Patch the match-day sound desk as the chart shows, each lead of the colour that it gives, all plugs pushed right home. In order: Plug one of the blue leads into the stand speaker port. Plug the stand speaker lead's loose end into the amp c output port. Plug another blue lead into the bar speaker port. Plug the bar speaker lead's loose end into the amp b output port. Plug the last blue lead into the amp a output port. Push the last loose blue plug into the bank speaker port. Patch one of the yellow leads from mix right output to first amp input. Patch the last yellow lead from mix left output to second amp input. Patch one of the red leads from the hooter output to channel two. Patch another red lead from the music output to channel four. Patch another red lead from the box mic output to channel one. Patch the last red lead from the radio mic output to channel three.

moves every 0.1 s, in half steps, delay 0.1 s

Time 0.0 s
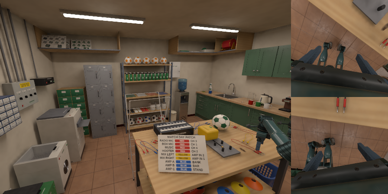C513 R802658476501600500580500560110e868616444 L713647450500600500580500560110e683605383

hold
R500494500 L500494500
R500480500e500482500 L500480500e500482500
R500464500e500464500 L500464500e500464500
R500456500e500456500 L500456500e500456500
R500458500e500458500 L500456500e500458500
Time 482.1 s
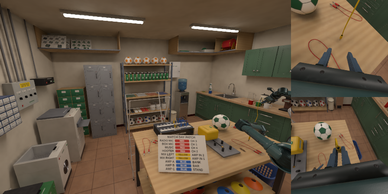C513 R807594556505568573593470522013e867587484 L788681540534571562588500452050e701619482

hold
hold
hold
hold
R500500500
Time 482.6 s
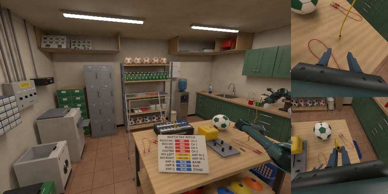C513 R807595556505568573593470522013e867587484 L788681540534571562588500452050e701619482

hold
hold
hold
hold
L508514515503500497500
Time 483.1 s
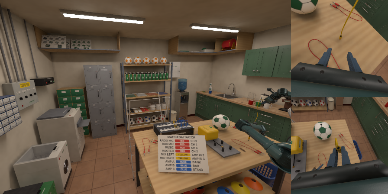C513 R807595556505568573593470522013e867587484 L788681540534571562588500452050e701619482

L518528530506500493500
L525542543509500490500
L529548550512500489500
L531552555514500488500
L533552558514498488500
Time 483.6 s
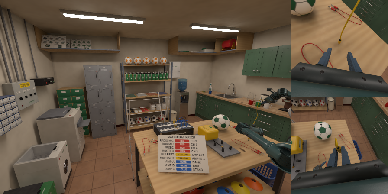C513 R807595556505568573593470522013e867587484 L794690551539563567588497452050e708633486

L530546553511498491500
L526538547506500493500
L521528540
L519524533
L515518527
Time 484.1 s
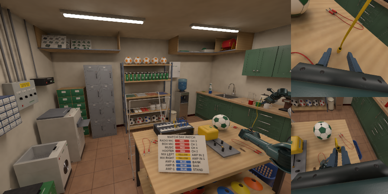C513 R807595556505568573593470522013e867587484 L801701564543556571587495452050e719645486

L512514522
L507506512
hold
hold
L500500500502500501460
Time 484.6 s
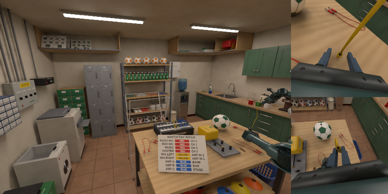C513 R807595556505568573593470522013e867587484 L803704568543556571587495452050e723647486

L500500500502500501460
L500500500500500500460
L500500500500500500465
hold
hold
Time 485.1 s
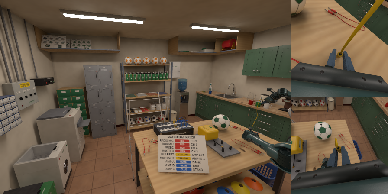C513 R807595556505568573593470522013e867587484 L803704568542555572587495452014e723647486

hold
hold
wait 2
R520496497499498502500 L498486499498498499500
R543490494499498504500 L496470499498496501500
R572474488498498506500e546532487 L493448496497494503500
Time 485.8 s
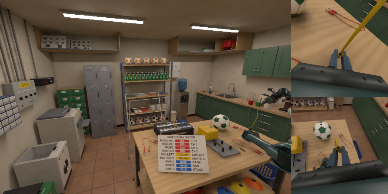C513 R811594555503568573593472523013e870589483 L803701567541556572588495453013e723644486

R593460482498496508500e553538484 L484430491497490503500
R602456478497496510500 L469416485495488503500
R601462478497496510500 L457410475495488503500
R584476479497494510500 L443408466495488503500
R565490480497494510500e529536492 L430410460494488505500
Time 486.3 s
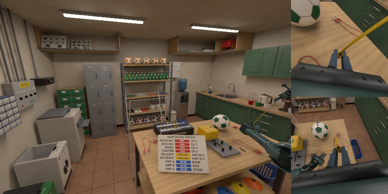C513 R837585550493570571594481528013e883599477 L793678562532560573593496463013e712626486

R541502481498496508500 L423416456494488505500
R524510484498498508500 L418424453495488503500
R505514483498496508500 L413430449497488503500
R491520483498496508500 L411434448497490503500
R477526485498496508500 L409438448495490503500e424446446
